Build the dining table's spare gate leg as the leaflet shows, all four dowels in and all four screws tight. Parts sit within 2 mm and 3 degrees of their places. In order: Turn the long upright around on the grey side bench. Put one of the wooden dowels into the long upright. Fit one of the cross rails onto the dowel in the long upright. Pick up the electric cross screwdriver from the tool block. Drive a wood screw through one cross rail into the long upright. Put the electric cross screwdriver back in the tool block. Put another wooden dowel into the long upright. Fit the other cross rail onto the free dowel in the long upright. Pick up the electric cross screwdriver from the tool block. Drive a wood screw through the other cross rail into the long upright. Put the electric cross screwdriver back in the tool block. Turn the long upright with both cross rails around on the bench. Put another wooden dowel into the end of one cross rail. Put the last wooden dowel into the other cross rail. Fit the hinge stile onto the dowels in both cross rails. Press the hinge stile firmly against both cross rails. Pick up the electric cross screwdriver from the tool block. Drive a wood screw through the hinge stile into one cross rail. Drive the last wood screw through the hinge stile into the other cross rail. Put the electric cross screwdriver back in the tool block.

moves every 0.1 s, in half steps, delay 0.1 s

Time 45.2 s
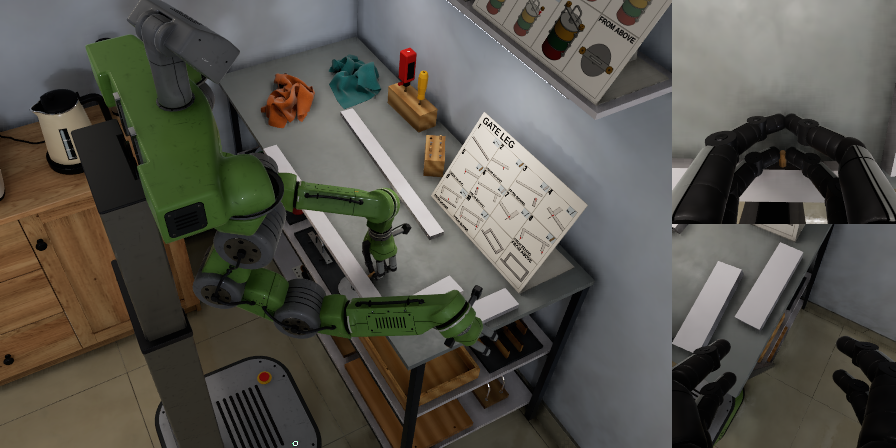C547 R569831474528587541582500443100t518442646i518558647m482558647r482442647e476790462 L525863547503600501545500411000t519507646i518494646m482489646r482509647e448783552

hold
hold
Lt500500499i500501499m500504498r500496498
Lt500507500i500493500m500497499r500504499
Lt500512501i500488501m500492500r500509500
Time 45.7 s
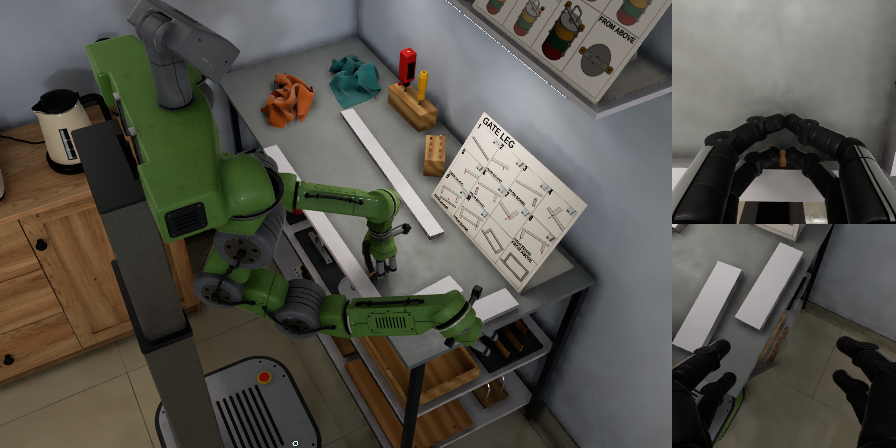C547 R569831474528587541582500443100t518442646i518558647m482558647r482442647e476790462 L525863547503600501545500411000t519507645i518494646m482489646r482509647e447783552

Li500488501m500492500r500510500
hold
Lr500503500
hold
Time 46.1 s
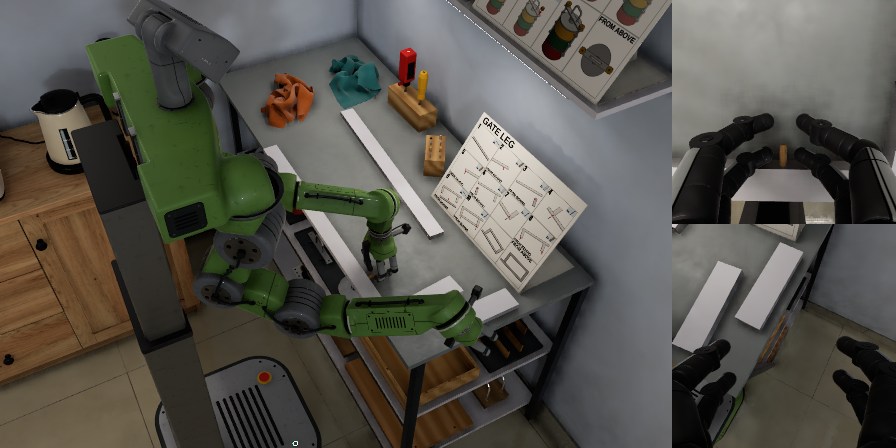C547 R569831474528587541582500443100t518442646i518558647m482558647r482442647e476790462 L524863547503600501545500411021t519519647i518481646m482481646r482519646e448783552

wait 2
L499496501
L499488501
L499476501500504500500t500503500i500497500m500497500r500503500
L494470500500514500500t500509500i500491500m500492500r500509500
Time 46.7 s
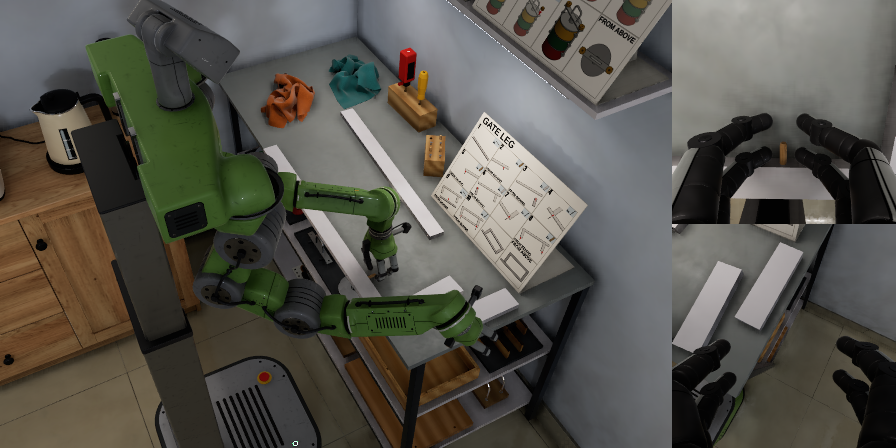C547 R569831474528587541582500443100t518442646i518558647m482558647r482442647e476790462 L525861547503600501544500410023t519519647i518481647m482480646r482519646e447782552

L489468500501528501500t500514500i500486500m500487500r500514500
L485476498501544501500t500517500i500483500m500483500r500517500
L480486499500558503500t500517500i500482500m500482500r500518500
L477494499500568503500t500517500i500481500m500481500r500519500
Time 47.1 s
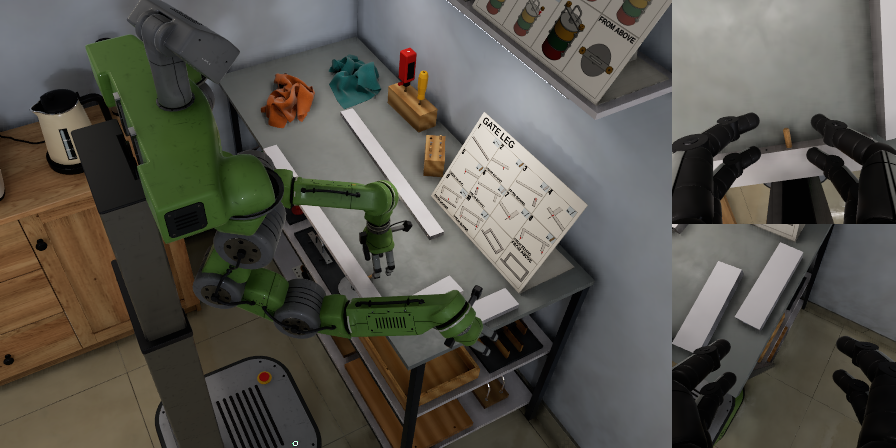C547 R569830474528587541582500443100t518442646i518558647m482558647r482442647e476790462 L523856547503600501521501402053t519535647i518466647m482466646r482534647e445781552

L477498499500572503500t500516500i500483500m500483500r500517500
L477500499501574501500i500488500m500488500
L477502499500574500500
L475502499500572503500
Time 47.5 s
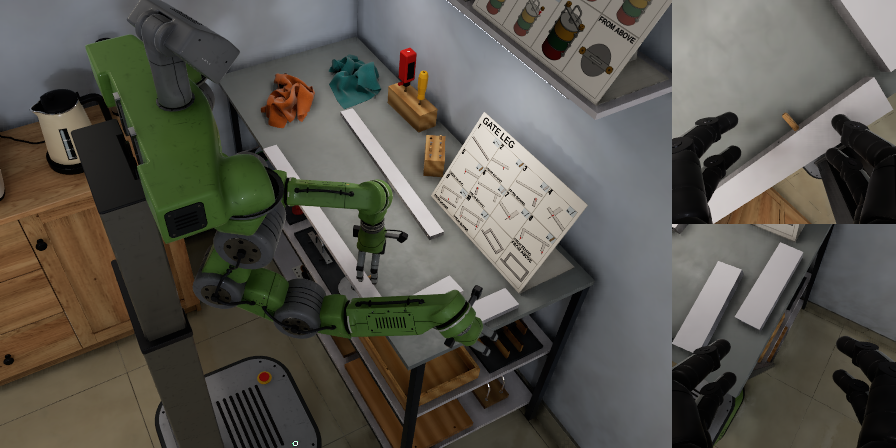C547 R569831474528587541582500443100t518442646i518558647m482558647r482442647e476790462 L518856546502600501469501405090t519553647i518447647m482447647r482552647e441782552

L476500501500572503500
L477500499500572503500
L479502498500568503500
L482502498501558501500
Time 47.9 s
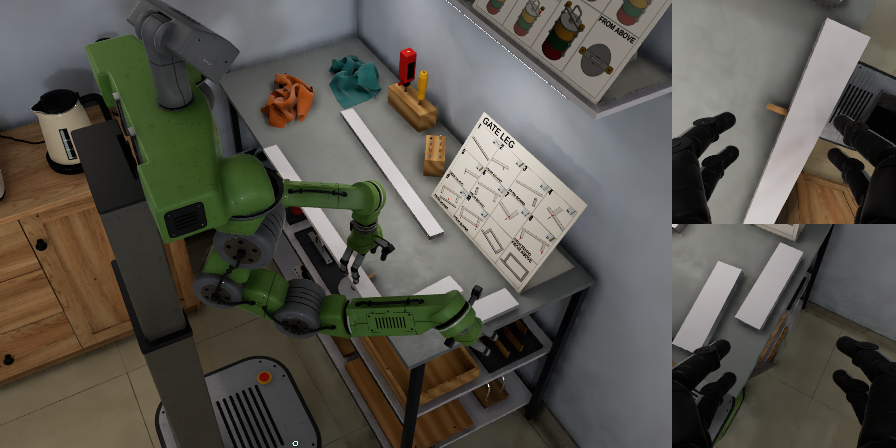C547 R569830474528587541582500443100t518442646i518558647m482558647r482442647e476790462 L514856546500600500426500433092t519554647i518446647m482446647r482553647e437784553

L486500500500544500500
L490500501500524500500
hold
hold
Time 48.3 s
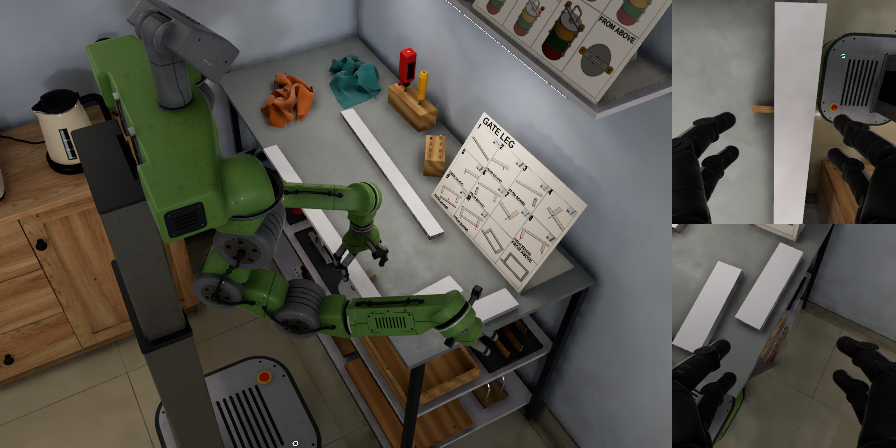C547 R569830474528587541582500443100t518442646i518558647m482558647r482442647e477790462 L512856546500600500411500455092t519554647i518446647m482446647r482553647e435785553

L499508501499500501500
L499516501
L499524501
L499526501
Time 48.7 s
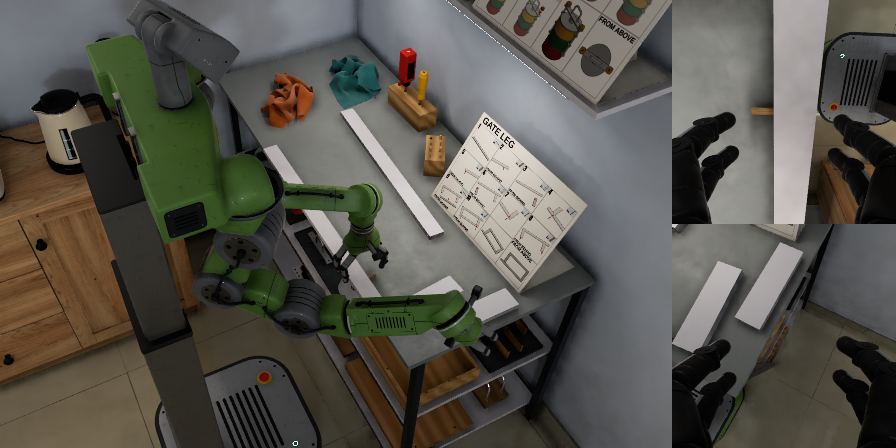C547 R569831474528587541582500443100t518442646i518558647m482558647r482442647e477790462 L512859546499600500411499455092t519554647i518446647m482446647r482553647e436786553

L499526501
L500520500
L497516500
L497512500
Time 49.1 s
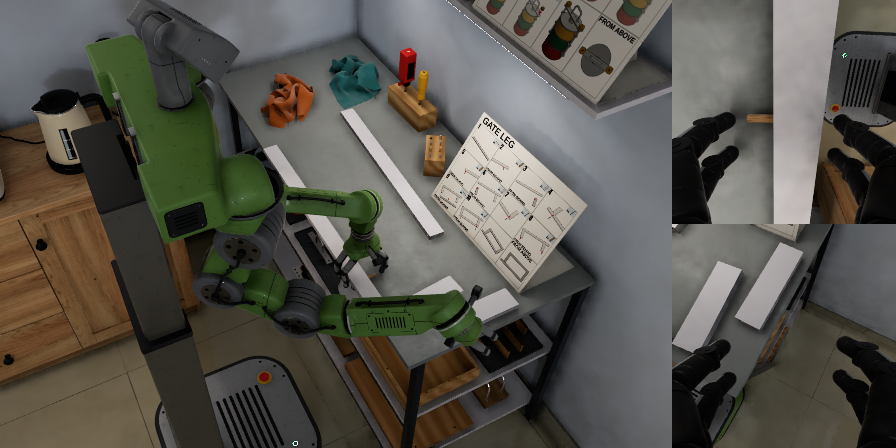C547 R569830474528587541582500443100t518442646i518558647m482558647r482442647e476790462 L512864546499600500411499455092t519554647i518446647m482446647r482553647e436788553

hold
hold
hold
Lt500496500i500502500m500503500r500498500
Lt500490500i500508500m500508500r500492500
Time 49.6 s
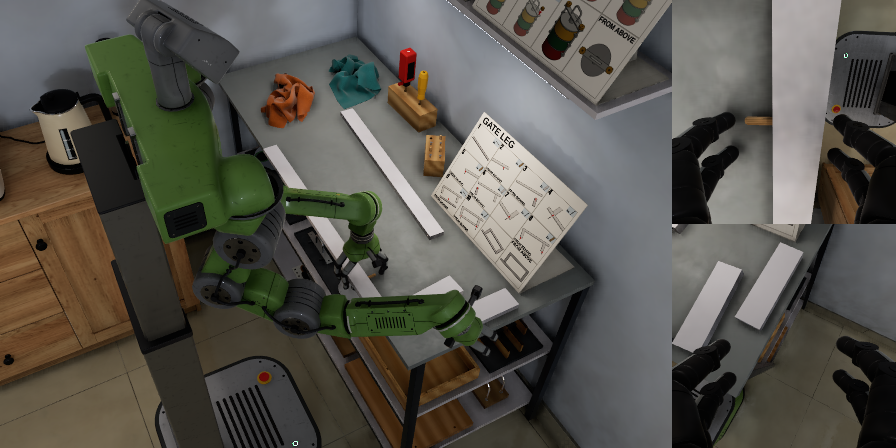C547 R569830474528587541582500443100t518442646i518558647m482558647r482442647e477790462 L512865546500600500411500455091t519553647i518446647m482447647r482553647e436788553

Lt500487500i500512500m500512500r500488500
Li500512500m500512500r500488500
Li500512500m500512500r500488500
Lt500509500i500512500m500512500r500488500
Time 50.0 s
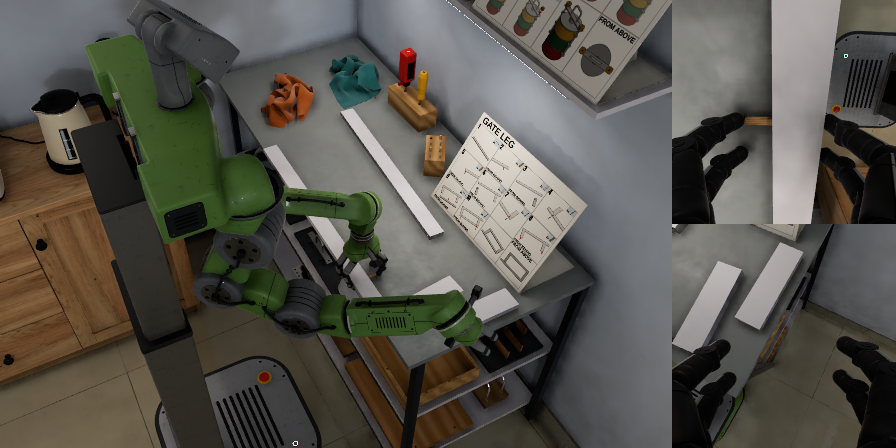C547 R569831474528587541582500443100t518442646i518558647m482558647r482442647e477790462 L512865546500600500411500455070t519542647i518455647m482457647r482542647e436788553

Li500499500m500512500r500501500
Li500499500m500512500
Lt500487499i500516498m500513497r500484497
Lt500462493i500547486m500538484r500453484
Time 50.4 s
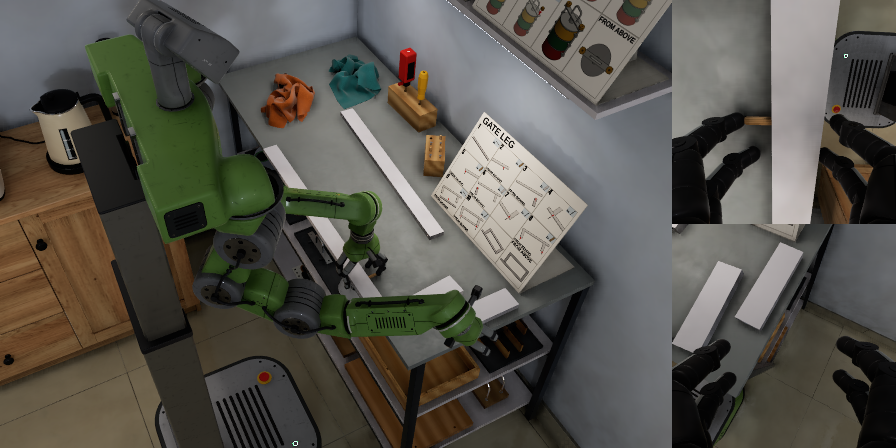C547 R569831474528587541582500443100t518442646i518558647m482558647r482442647e477790462 L512865546500600500411500455076t519548647i518456646m482472646r482541647e436788553

Lt499446480i500567464m500554463r500434462
Lt499453478i500571456m500550461r500434455
Li500565459m500551460r500436456
Li500562462
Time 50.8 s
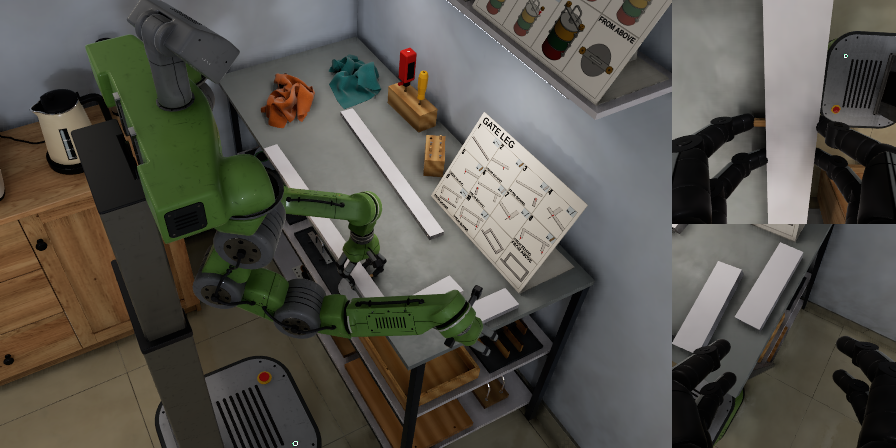C547 R569830474528587541582500443100t518442646i518558647m482558647r482442647e477790462 L512865546499600500411499455052t519533645i518465645m482480643r482534645e436788553

Lt501457479r500437457
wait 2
Lt500476493i500537488m500531485r500461486
Lt499500500i500501500m500501500r500499500
Lt499501500i500499500m500500501r500501500
Lt499501500i500499500m500499500r500501500
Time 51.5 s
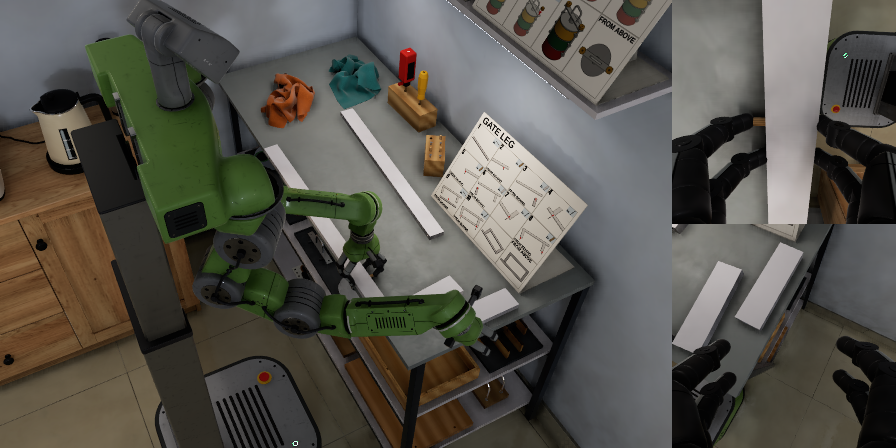C547 R569830474528587541582500443100t518442646i518558647m482558647r482442647e476790462 L512865546500600500411500455055t518535645i518464645m482478644r482535646e436788553

Lt500501500i500499500m500499500r500501500
Lt500502500i500498500m500499500r500501500
Lt500508500i500491500m500485501r500507500
Lt500514501i500486501m500476502r500514500
Lt500510501i500490501r500510500
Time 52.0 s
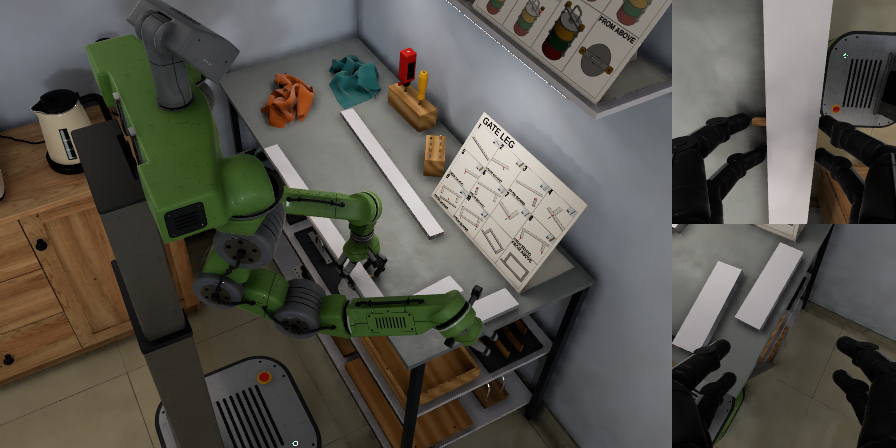C547 R569830474528587541582500443100t518442646i518558647m482558647r482442647e477790462 L512865546499600500411500455073t518544646i518455646m482465646r482543646e436788553

Lt500504501i500496501m500487501
Lm500493500
Lm500495500
Lm500497500
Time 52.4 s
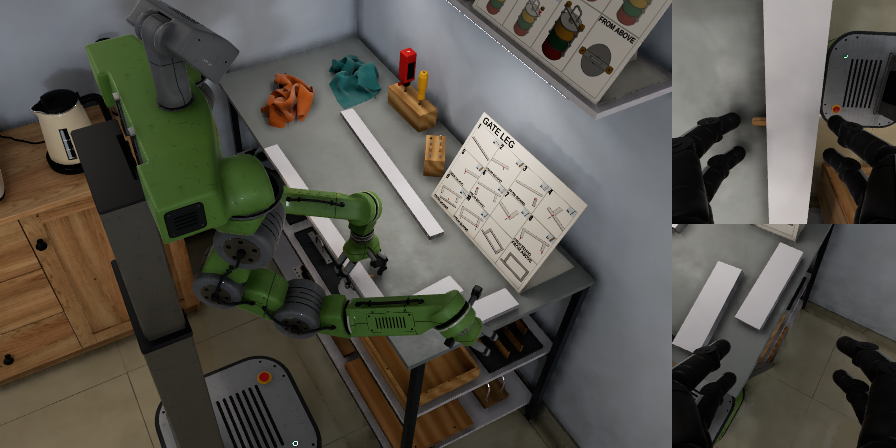C547 R569830474528587541582500443100t518442646i518558647m482558647r482442647e477790462 L512865546500600500411500455081t518548647i518451646m482452646r482548646e436788553

Lm500500501
L499478501m500501500
Re500498500 L499436501e494490500
L499402501i500501500m500501500e494480500
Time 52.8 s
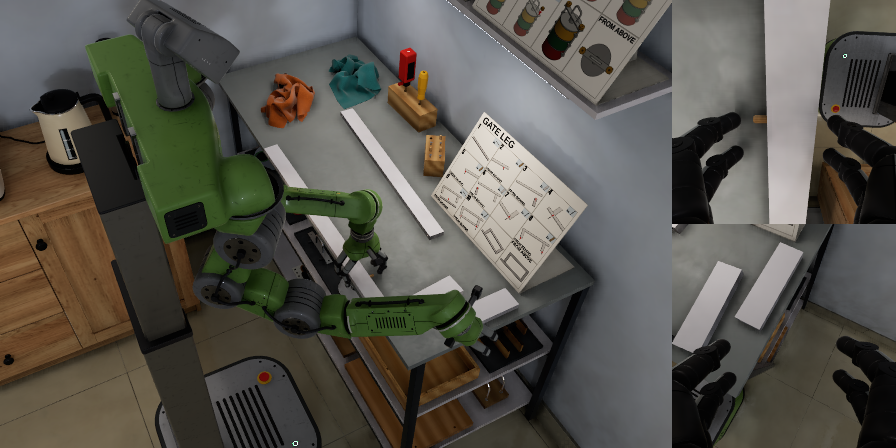C547 R569831474528587541582500443100t518442646i518558647m482558647r482442647e477790462 L512859546500600500411500455081t518548647i518451647m482452647r482548646e435787553

L497392500e499478501
L497414500r500500501e504482499
L497456500e506494500
Le506498500
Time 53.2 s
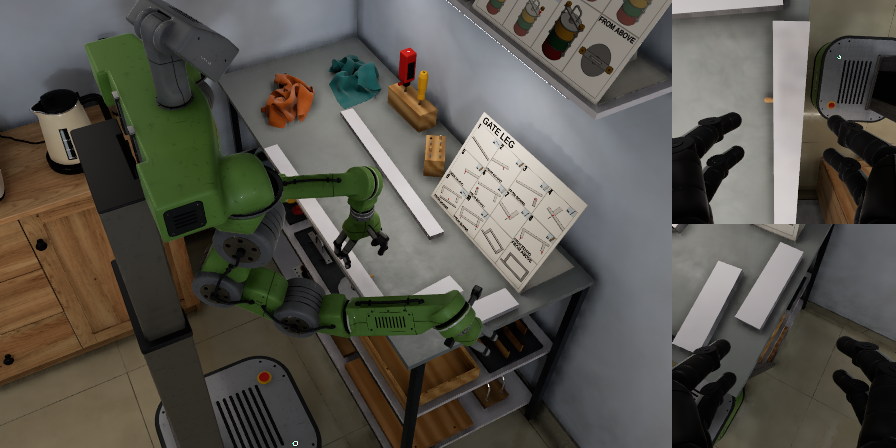C547 R569830474528587541582500443100t518442646i518558647m482558647r482442647e476789462 L512843546500600500411500455080t518548647i518452647m482452647r482549647e435784553

Lr500499500
hold
R495502515497504503500t500505500i500496500m500496500r500504500 L500496514499494499500t500505500i500495500m500495500r500504500
R491510544491510508500 L503490535496484496500r500505500
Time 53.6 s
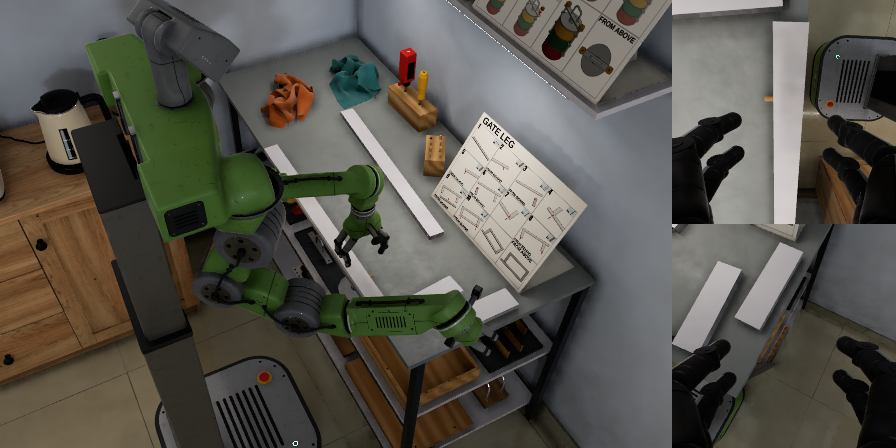C547 R569831474528587541582500443100t518442646i518558647m482558647r482442647e476789462 L512843546499600500411499455080t518548647i518452647m482452647r482548647e435784553

R487518577485516514500t500502500i500499500m500499500r500501500 L506486562493472493500
R484526606481522521500t500515500i500480500m500480500r500520500e507502531 L508482585490460490500
R482532621477526525500t500499500i500498500m500498500r500502500 L509480604491454487500
R481532627475526526500t500509501i500484500m500484500r500516500 L509478609489450485500
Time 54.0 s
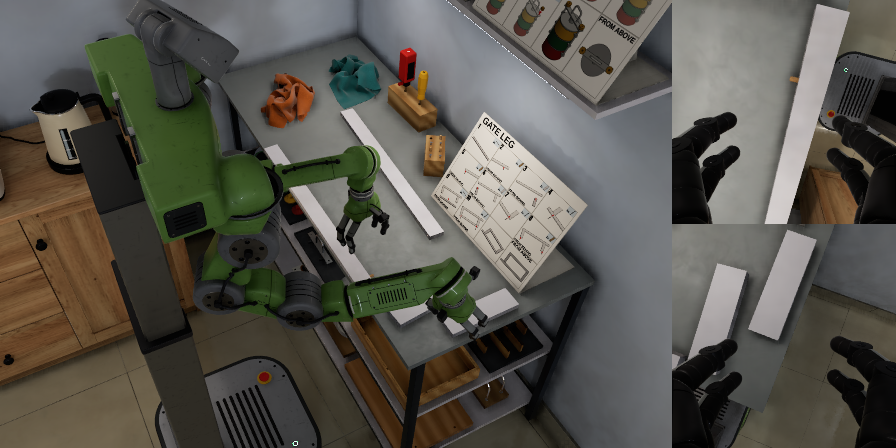C547 R566837495520595525572503431076t518454647i518545647m482545647r482455647e478789469 L514839563508600494427502432090t518553647i518447647m482447647r482553647e433784557

R481532627477526525500t500493500i500508500m500508500r500492500 L506476615491448484500
R482534624477526525500r500493499 L504474616492448486500
R482530610479524522500t500494499i500510499m500510499 L499476616493448484500
R486522590484520518500 L495478617493448484500
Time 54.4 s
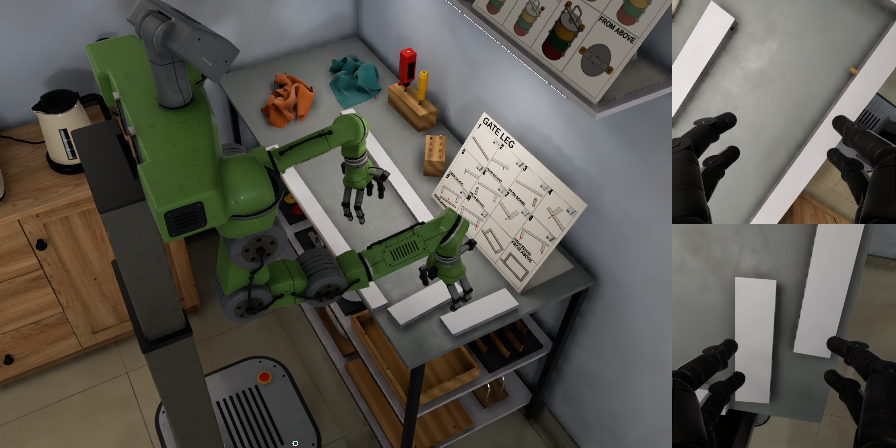C547 R562844519505600505558501418088t518447647i518551647m482551647r482449647e489783482 L516834587521597492457502410090t518553647i518447647m482447647r482553647e432783563

R488514560490514512500 L492478617495450483500
R492504527496506504500 L489476611495452483500
L487480597496458484500
L489482579498464489500
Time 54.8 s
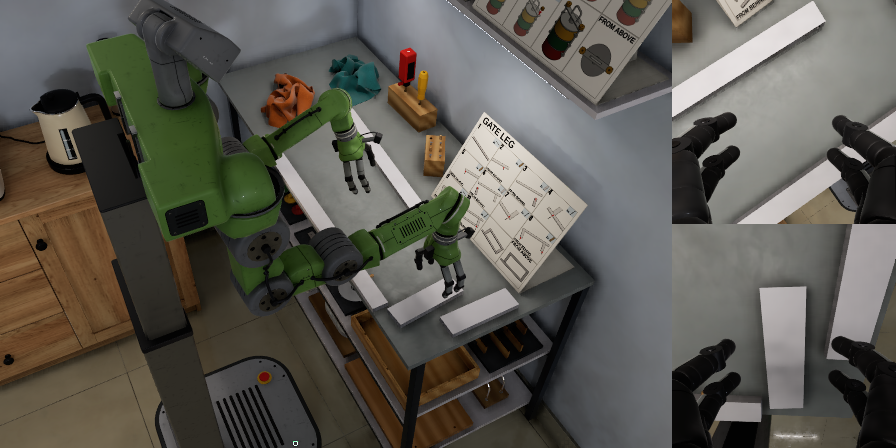C547 R560846528500600499553499415090t518447646i518553646m482553646r482447646e494781488 L514830609533594496487500401090t518553647i518447647m482447647r482553647e431782567

L493488551499476493500
L496494523
L500498503501498499500
hold
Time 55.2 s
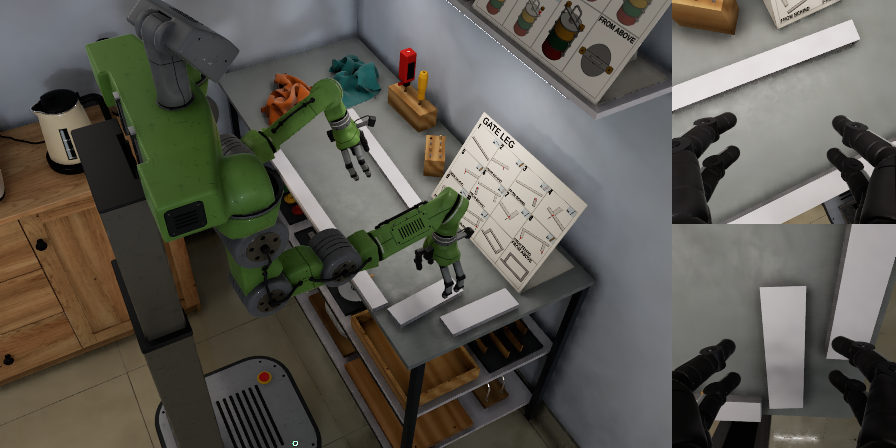C547 R560846527500600500553500415090t518447646i518553646m482553646r482447646e494781488 L513829618537593499501499400090t518553647i518447647m482447647r482553647e431782570

hold
hold
hold
R499498499
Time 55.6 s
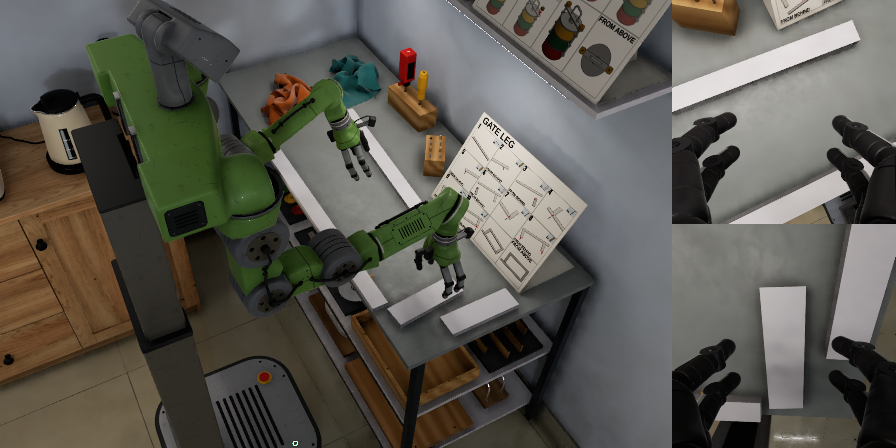C547 R560846527500600500553500415090t518447646i518553646m482553646r482447646e494781488 L513828618537593500501499400090t518553647i518447647m482447647r482553647e431782569

R499498499 L500500497
hold
hold
L497498497
R497502497t500506500i500497500m500497500r500504500
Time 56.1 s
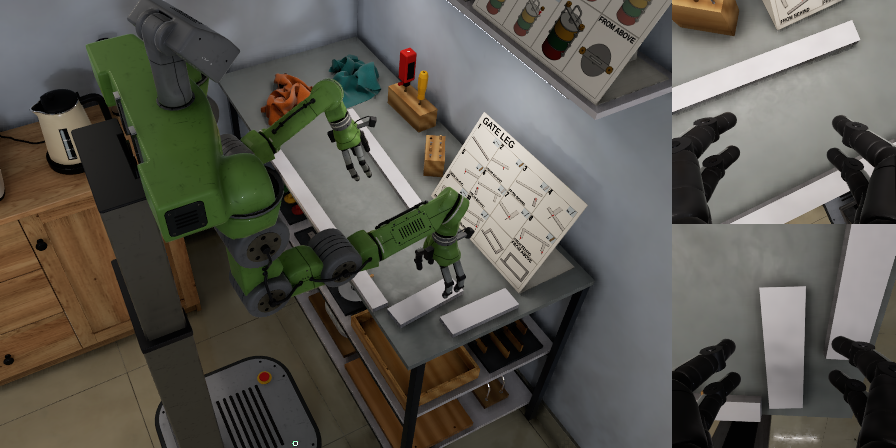C547 R560846527500600500553500415090t518447646i518553646m482553646r482447646e494781488 L514829617537593500501499400090t518553647i518447647m482447647r482553647e431782569

R497516497i500494500m500494500r500506500
R499534499
R500550500t500513500i500481500m500481500r500519500
R499558499t500498500i500498500m500498500r500501500
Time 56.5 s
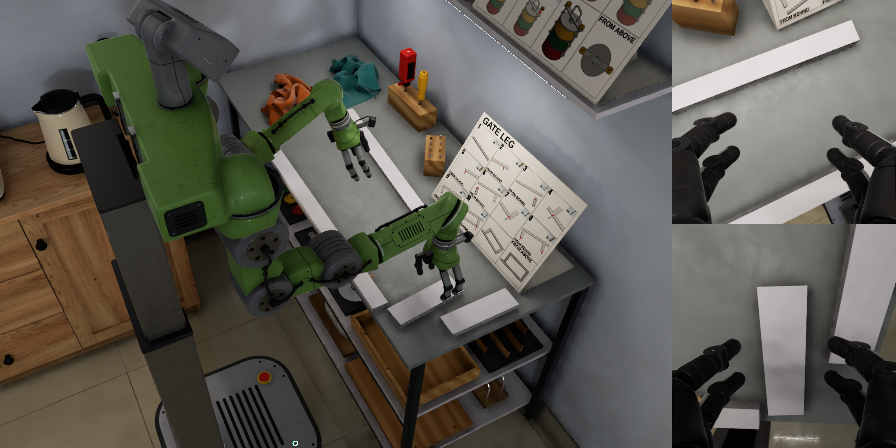C547 R560853527500600500553500415074t518455647i518545647m482545647r482455646e494783488 L513829617537593500501500400090t518553647i518447647m482447647r482553647e431782569

R499554499t500503500i500490500m500490500r500510500
R499546499t500495500i500507500m500507500r500493500
R499536499t500498500
R499526499501500499500r500493500
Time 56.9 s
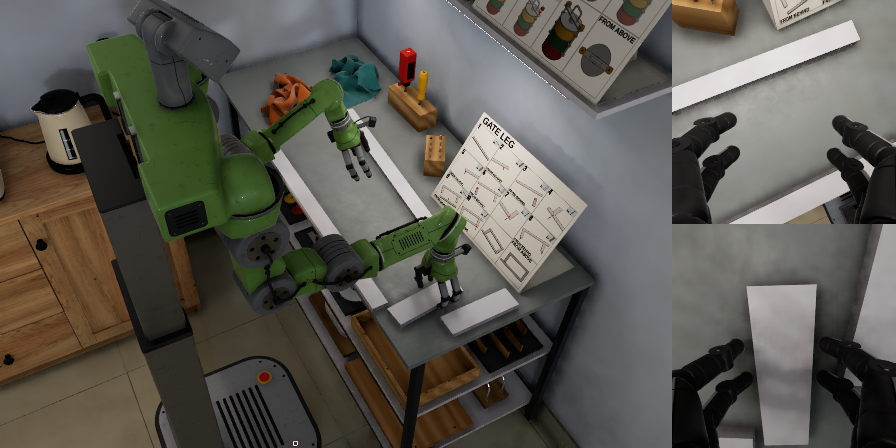C547 R560863527500600499553500415074t518454647i518544647m482544647r482457647e495786489 L514829617537593500501500400090t518553647i518447647m482447647r482553647e431782569

R499512499
hold
hold
Rt500503500i500497500m500497500r500503500
Rt500509500i500492500m500492500r500508500
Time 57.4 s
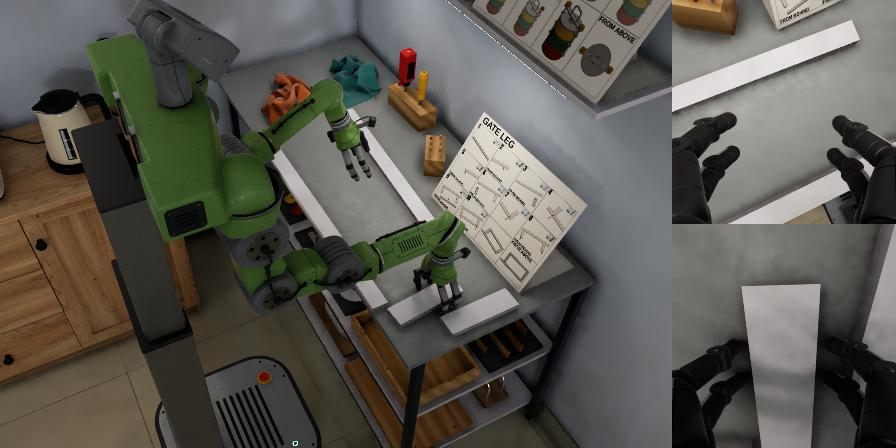C547 R560865527500600500553500415077t518453647i518546647m482546647r482454647e495787489 L513829617537593500501499400090t518553647i518447647m482447647r482553647e431782569

Rt500512500i500488500m500488500r500512500
Rt500512500i500488500m500488500r500512500
Rt500506499i500491499m500491499r500509499
R499500499t500522494i500467490m500467490r500533490
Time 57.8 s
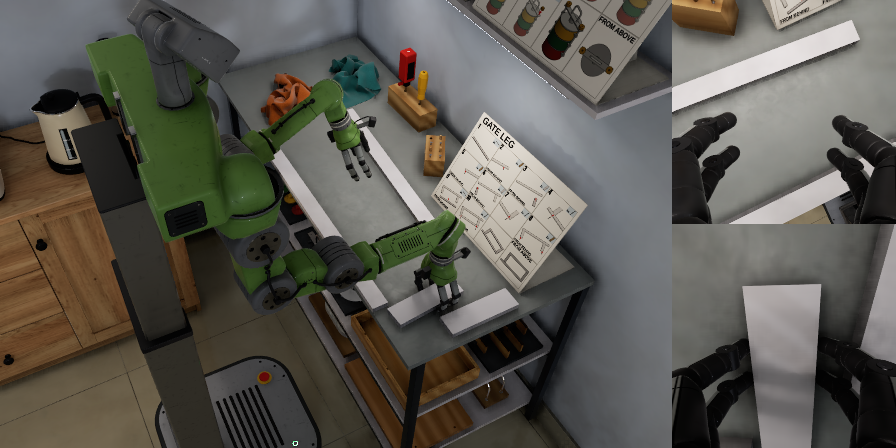C547 R560865527500600500553500415056t518464647i518536647m482536647r482464646e495787489 L513829617537593500501499400090t518553647i518447647m482447647r482553647e431782569

Rt500541482i500443470m500444470r500556471
Rt500551472i500434454m500435454r500565455
Rm500436455
Rt500549473i500436455r500563456
Rt500548475i500436457m500436457r500562458
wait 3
R499482499t500547475i500436458m500437458r500562459 L499502484503512500500t500495500i500505500m500504500r500496500
R499466501 L500506467507526502500t500484499i500521499m500521499r500479499
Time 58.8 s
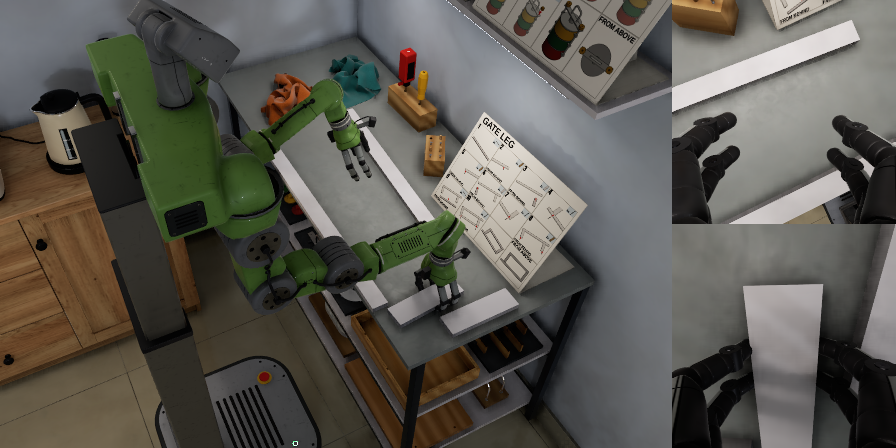C547 R560865527500600500553500415053t518467645i518535646m482535646r482466645e495787489 L514829617537593500501499400090t518553647i518447647m482447647r482553647e431782569

R495454510 L500512450510542502500t500495500i500506500m500505500r500495500
R491450522500502500500 L499514441513550502500t500503500i500496500m500497500r500503500
R485454552501504501500 L500516432513556502500m500490500r500510500
R477464581501506501500 L500516432513558502500
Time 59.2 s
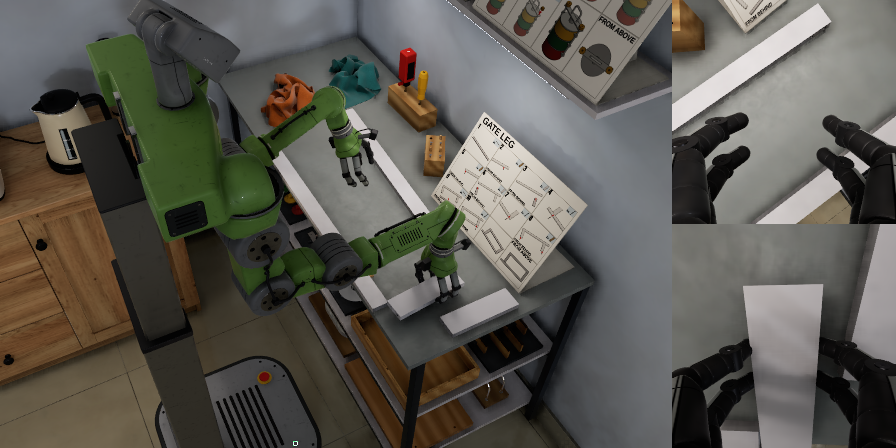C547 R559856531501600500552500415053t519467645i518535646m482535646r482467645e494783491 L514831606535594496470507405078t518548647i518454647m482453647r482547647e428784565

R471476609499506501500 L498518433513558502500
R466484622499508501500 L498520433513560502500
R469492614500508500500 L497520432513560502500
R473504594501506499500 L494516432511560500500
